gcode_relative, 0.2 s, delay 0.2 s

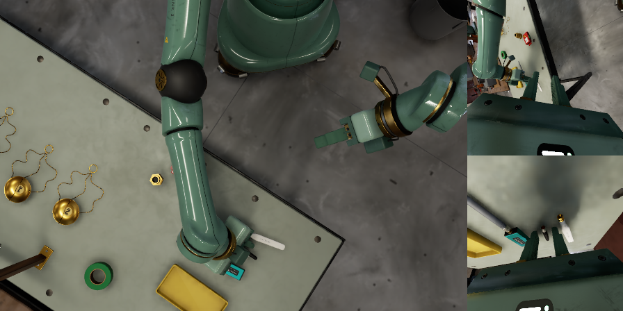R 742 -300 15, 35 33 -88, -68 73 0, 27. L 544 -106 187, 7 -65 -76, -7 76 -65, 26. Camera 579 -297 942, -6 2 -100, 21 98 1

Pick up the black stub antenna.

T1 G91 G1 X0.6 Y-0.1 Z0.1 A0.0 B0.0 C0.0 S0.4
T2 G91 G1 X0.0 Y0.1 Z0.0
